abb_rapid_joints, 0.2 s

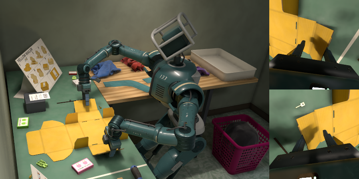R joints 98 47 -108 91 113 -66 30, 496 -186 55, -3 34 -94, -12 93 34, 60. L joints 91 67 -97 108 102 -69 46, 437 254 55, 5 -33 -94, -13 93 -34, 60. Torso joints 311. Base. Camera 691 1325 991, -28 -83 -48, -96 27 9
T_ROB_R: MoveAbsJ [98.2,46.8,-108.1,91.3,112.5,-66.4,30.4], vmax, fine, tool0;
T_ROB_R: g_MoveTo 59.8;
T_ROB_L: MoveAbsJ [90.6,66.7,-97.3,108.3,101.7,-68.9,46.1], vmax, fine, tool0;
T_ROB_L: g_MoveTo 59.9;
Set_torso [310.6];
Set_base [0.0,0.0,0.0];

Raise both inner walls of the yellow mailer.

T_ROB_R: MoveAbsJ [99.8,44.5,-106.4,92.7,114.5,-66.6,34.1], vmax, fine, tool0;
T_ROB_R: g_MoveTo 59.5;
T_ROB_L: MoveAbsJ [93.1,63.4,-96.5,109.1,103.6,-69.0,50.4], vmax, fine, tool0;
T_ROB_L: g_MoveTo 59.7;
Set_torso [308.1];
Set_base [-0.1,0.0,0.0];
